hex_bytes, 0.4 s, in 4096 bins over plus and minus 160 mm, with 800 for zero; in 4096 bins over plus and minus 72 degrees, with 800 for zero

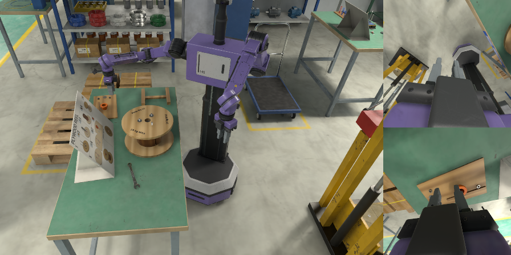R -475 1005 1487, 1 100 -1, 3 -1 -100, 34. L 174 867 931, 0 100 0, -66 0 75, 28. Base. Camera 1981, 2 66 75, 100 -3 0

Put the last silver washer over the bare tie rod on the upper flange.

54A53D981802803838A2D800800800800800800B2E800800800
